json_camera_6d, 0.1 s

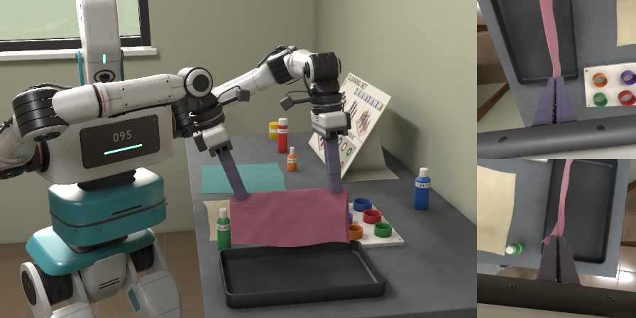R 4 72 1264, 36 87 33, 11 31 -94, 3. L 211 60 1283, 13 98 18, -9 -17 98, 2. Base. Camera 654, -2 -95 -32
{"right": {"position": [0.004, 0.072, 1.264], "rotation": [0.926, -0.377, -0.020, 0.107, 0.313, -0.944], "gripper": 0.003}, "left": {"position": [0.211, 0.060, 1.283], "rotation": [-0.987, 0.143, -0.069, -0.093, -0.166, 0.982], "gripper": 0.002}, "base": [0.000, 0.000, 0.000]}

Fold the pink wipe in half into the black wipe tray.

{"right": {"position": [0.003, 0.101, 1.283], "rotation": [0.927, -0.374, -0.020, 0.107, 0.315, -0.943], "gripper": 0.004}, "left": {"position": [0.210, 0.089, 1.302], "rotation": [-0.987, 0.142, -0.070, -0.094, -0.164, 0.982], "gripper": 0.000}, "base": [0.000, 0.000, 0.000]}
